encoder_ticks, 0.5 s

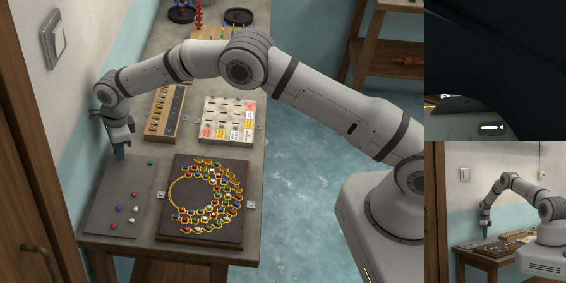R joints 32 66 59 1 53 -46, 668 -372 34, 3 -1 -100, 24 -97 2, 17. Torso joints 562. Base. Camera 597 565 995, -14 -70 -70, -99 16 3
2408,2801,2719,2056,2652,1527,17,562,0,0,2048

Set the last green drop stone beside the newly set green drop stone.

2408,2812,2708,2058,2648,1532,17,562,0,0,2048
